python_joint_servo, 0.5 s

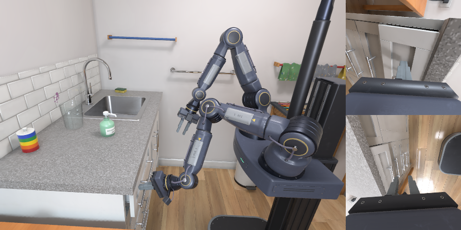R joints -19 31 -20 124 0 5 -91, 450 -156 957, 37 17 -91, -93 1 -38, 26. L joints -37 103 -53 95 7 -62 -44, 623 116 810, 91 -18 -38, 38 0 92, 0. Torso joints 592. Base. Camera 484 789 1451, 1 -92 -39, -100 -3 3
right.servo_j([-0.333, 0.541, -0.344, 2.164, -0.005, 0.087, -1.591])
right.gripper.move(0.026)
left.servo_j([-0.642, 1.790, -0.933, 1.665, 0.124, -1.076, -0.773])
left.gripper.move(0.000)
torso.move(0.592)
base.move(0.000, 0.000, 0.000)

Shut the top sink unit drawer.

right.servo_j([-0.326, 0.549, -0.338, 2.164, -0.005, 0.078, -1.592])
left.servo_j([-0.617, 1.820, -0.962, 1.583, 0.146, -1.049, -0.771])
left.gripper.move(0.001)
torso.move(0.595)
